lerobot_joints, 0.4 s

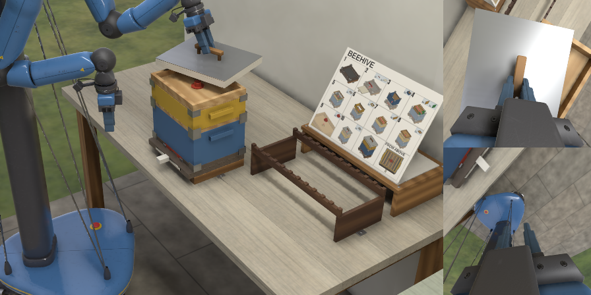R joints 2 -36 138 0 -102 -2, 218 -222 235, 1 -1 -100, 0 -100 1, 28. L joints -20 18 112 7 -106 -16, 541 21 375, 32 -25 -91, -63 -77 -1, 18. Torso joints 818. Base. Camera 424 -2136 1381, 6 84 -54, 100 -7 1
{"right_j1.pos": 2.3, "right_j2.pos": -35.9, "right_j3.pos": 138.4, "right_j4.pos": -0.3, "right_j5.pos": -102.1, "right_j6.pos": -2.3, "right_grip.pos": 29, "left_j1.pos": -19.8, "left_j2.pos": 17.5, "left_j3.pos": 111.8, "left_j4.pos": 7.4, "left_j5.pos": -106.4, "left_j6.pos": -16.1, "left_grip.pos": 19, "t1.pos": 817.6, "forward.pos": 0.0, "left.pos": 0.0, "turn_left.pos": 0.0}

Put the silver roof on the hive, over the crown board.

{"right_j1.pos": 2.3, "right_j2.pos": -36.0, "right_j3.pos": 138.4, "right_j4.pos": -0.3, "right_j5.pos": -102.0, "right_j6.pos": -2.2, "right_grip.pos": 29, "left_j1.pos": -26.9, "left_j2.pos": 18.4, "left_j3.pos": 110.9, "left_j4.pos": 11.4, "left_j5.pos": -107.4, "left_j6.pos": -23.1, "left_grip.pos": 0, "t1.pos": 817.8, "forward.pos": -0.2, "left.pos": 0.0, "turn_left.pos": 0.0}
